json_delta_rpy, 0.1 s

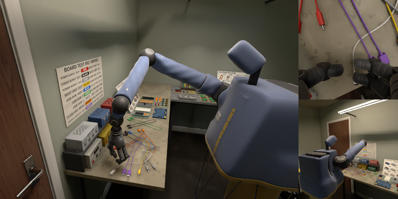R 729 64 52, 0 1 -100, -78 62 0, 17, tips 0 -20 158, 15 19 159, -15 20 159. Base. Camera 531 771 739, 4 -92 -38, -100 -6 5

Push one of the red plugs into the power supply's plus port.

{"arm": {"position": {"x": -2.5, "y": -23.2, "z": 2.1}, "rotation": {"roll": 0.1, "pitch": -0.1, "yaw": 3.3}, "grip": 0.09, "thumb": {"thumb_x": 0.0, "thumb_y": -0.2, "thumb_z": 2.4}, "index": {"index_x": 0.0, "index_y": 0.9, "index_z": 1.7}, "middle": {"middle_x": 0.0, "middle_y": -0.1, "middle_z": 1.7}}, "base": {"forward": 0.0, "left": 0.1, "turn_left": 0.1}}
